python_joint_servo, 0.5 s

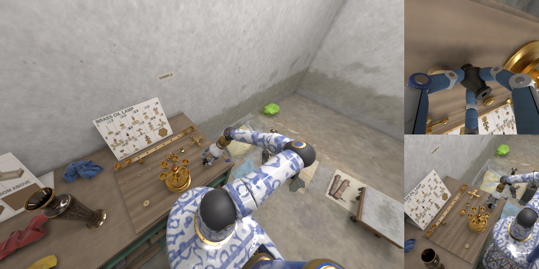R joints 103 79 67 116 -55 54 -81, 346 -191 61, 15 50 -85, 25 82 52, 25, tips 0 -19 144, 18 10 145, -18 10 145. Torso joints 584. Base. Camera 3 104 826, 53 -40 -75, -60 -80 0
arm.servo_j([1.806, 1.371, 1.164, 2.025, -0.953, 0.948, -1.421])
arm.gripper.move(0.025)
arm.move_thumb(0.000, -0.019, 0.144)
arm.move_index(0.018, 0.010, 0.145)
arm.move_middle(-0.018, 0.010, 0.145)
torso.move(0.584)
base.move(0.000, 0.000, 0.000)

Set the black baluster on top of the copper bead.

arm.servo_j([1.868, 1.226, 1.379, 2.119, -0.794, 1.040, -1.340])
arm.gripper.move(0.010)
arm.move_thumb(0.000, 0.008, 0.128)
arm.move_index(-0.017, -0.010, 0.116)
arm.move_middle(0.018, -0.010, 0.116)
torso.move(0.583)
